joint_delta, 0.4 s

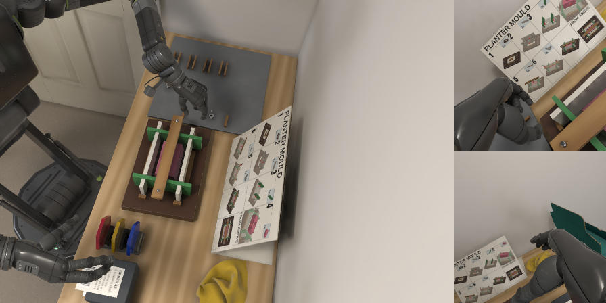R joints 47 56 -28 114 -117 52 -97, 533 -195 385, 30 82 -48, 94 -33 3, 96, tips 15 -12 123, 21 106 124, 4 106 125, -13 107 122, -28 104 102. L joints 63 69 -77 115 38 -60 65, 485 318 160, 12 0 -99, -99 -11 -11, 26, tips 15 -18 124, 15 -73 126, 6 -44 74, -10 -40 66, -21 -39 60. Torso joints 376. Base. Camera 807 -281 1151, -15 47 -87, 88 46 10

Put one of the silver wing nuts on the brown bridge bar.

L471545475339654692246493t500495499i500505500r500500500l500500499 B500500500
